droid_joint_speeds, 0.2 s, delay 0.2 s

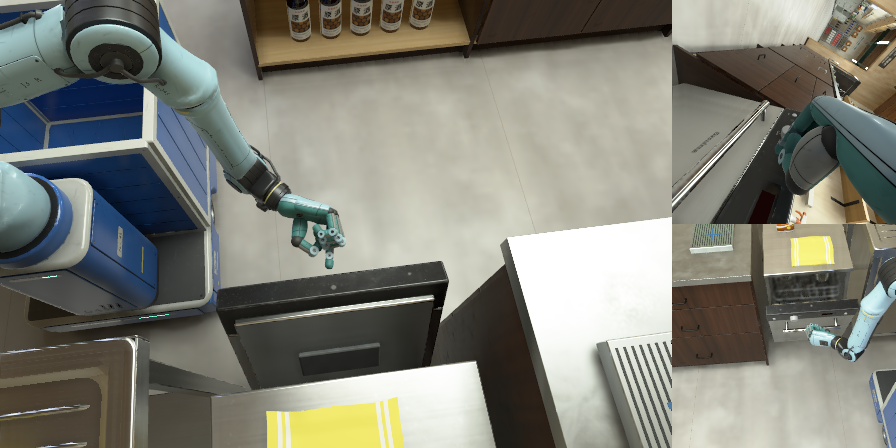R joints -96 36 32 105 -129 74 86, 403 628 593, 97 14 -18, -16 98 -10, 0, tips 25 53 95, 20 57 148, 8 51 89, -12 48 79, -26 46 71. Camera 707 613 1554, -38 4 -93, 13 99 -1

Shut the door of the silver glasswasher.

[0.44, -0.22, -0.16, 0.17, -0.48, -0.60, -0.58, 1.00, 0.000, 0.000, 0.000, 0.000, 0.000, 0.000, 0.000, 0.000, 0.000, 0.000, 0.000, 0.000, 0.000, 0.000, 0.000]
